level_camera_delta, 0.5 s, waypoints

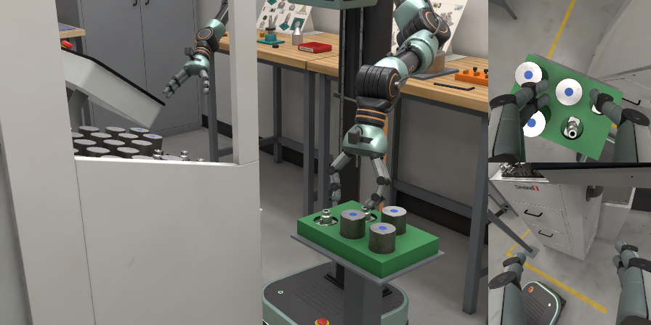R -204 527 2128, -28 57 -77, -90 12 42, 126, tips 0 -75 146, 12 74 147, -12 74 147. L 206 528 1212, -23 91 -34, -83 0 56, 57, tips 0 38 146, 12 -37 146, -12 -37 147. Base. Camera 620, -1 35 94, 100 3 0

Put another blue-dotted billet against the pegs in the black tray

R500500500 L499540501500500500482t500491498i500507499m500507499 B500500500
